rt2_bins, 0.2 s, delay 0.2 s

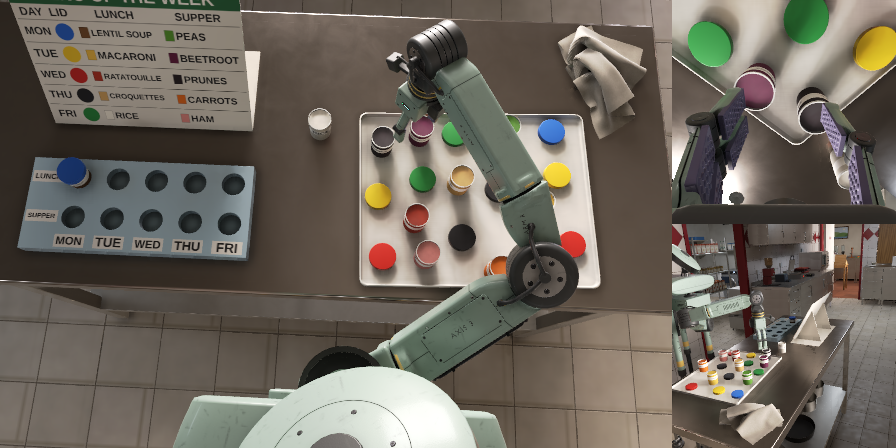R 723 -110 124, 0 1 -100, -70 71 1, 66. Base. Camera 236 6 1129, 27 2 -96, 6 -100 -1

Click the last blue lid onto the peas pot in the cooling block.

0 134 90 128 127 129 111 114 128 128 128
